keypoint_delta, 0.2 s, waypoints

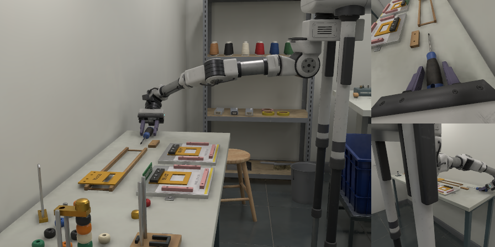R -164 408 1720, -9 58 -81, -99 0 11, 46. Base. Camera 425, 0 21 98, 100 1 0

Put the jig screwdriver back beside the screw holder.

R500500500500500500500500500 B500500500
